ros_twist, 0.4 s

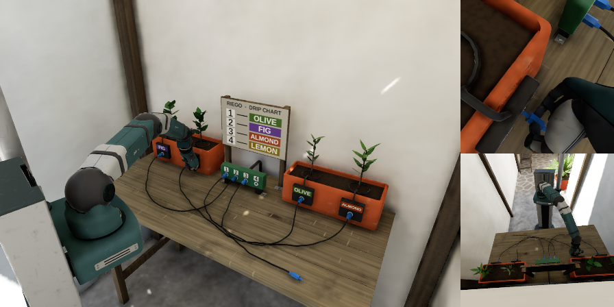R 638 463 54, 5 70 -71, 25 -70 -67, 3, tips 16 33 107, 18 57 109, 6 46 62. Base. Camera -103 -739 847, 58 67 -46, 75 -66 -1

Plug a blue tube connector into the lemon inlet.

twist: {linear: {x: -0.024, y: -0.006, z: -0.002}, angular: {x: 0.00, y: 0.00, z: 0.00}}
gripper: {position: 0.001}
thumb: {thumb_x: 0.000, thumb_y: -0.004, thumb_z: 0.005}
index: {index_x: -0.001, index_y: 0.005, index_z: 0.006}
middle: {middle_x: 0.000, middle_y: 0.000, middle_z: 0.000}
cmd_vel: {linear: {x: 0.000, y: 0.000}, angular: {z: 0.000}}
